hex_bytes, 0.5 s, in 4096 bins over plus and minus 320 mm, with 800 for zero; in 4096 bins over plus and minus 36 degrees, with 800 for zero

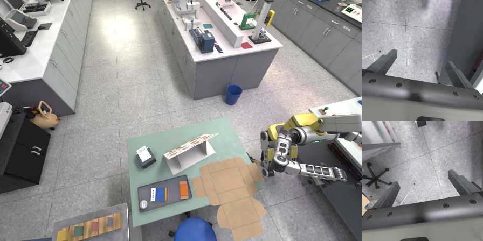R 868 1104 221, 0 100 0, 99 0 11, 110. L 1169 1123 204, 0 100 0, 99 0 11, 110. Base. Camera 1241, -1 83 55, 100 1 0

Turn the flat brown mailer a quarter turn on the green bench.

8008008008008008000008008008008008008000009ED7E4690
